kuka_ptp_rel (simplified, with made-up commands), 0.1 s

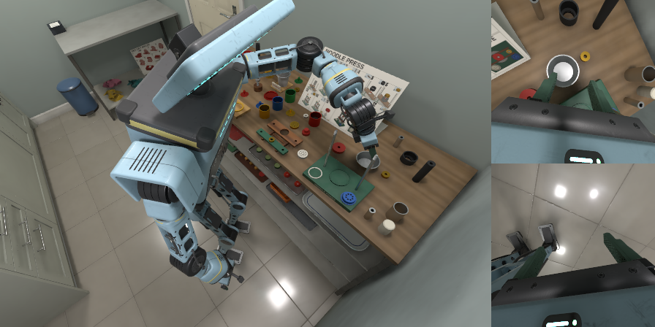R joints 19 23 -73 39 25 -20 51, 119 -300 393, 0 0 -100, -2 -100 0, 110. L joints 112 29 -104 85 -111 69 74, 633 176 998, 46 9 -88, 20 -98 0, 59. Torso joints 476. Base. Camera 365 -496 1716, -21 56 -80, 96 26 -8

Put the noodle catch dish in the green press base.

L: PTP_REL {A1 -1.56, A2 0.60, A3 -0.17, A4 -1.80, A5 -0.29, A6 -2.98, A7 -3.59}
